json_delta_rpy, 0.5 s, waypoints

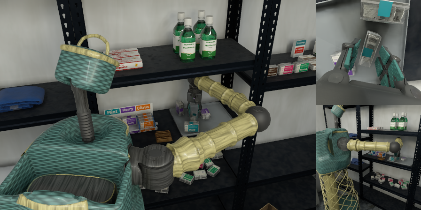R 805 -348 76, 0 -1 -100, 11 99 -1, 48. Base. Camera -702 -350 1046, 85 12 -52, 13 -99 -3

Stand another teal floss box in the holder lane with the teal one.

{"arm": {"position": {"x": -0.8, "y": 0.4, "z": -8.5}, "grip": 0.25}}
